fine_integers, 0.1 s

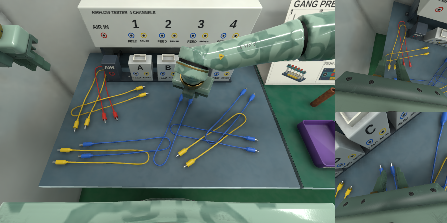R 502 -84 57, 32 -12 -94, -38 -92 -1, 26. L 470 338 214, 34 0 -94, -1 -100 0, 26. Base. Head 0 59. Camera 154 0 507, 51 0 -86, 0 -100 0
50150,-8418,5729,29764,-5951,5290,2601,46979,33766,21391,-30942,139,-5399,2619,0,0,0,16,10296

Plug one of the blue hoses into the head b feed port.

50121,-8463,5198,29761,-5951,5287,2601,46976,33753,21401,-30940,141,-5400,2619,-6,2,0,21,10292
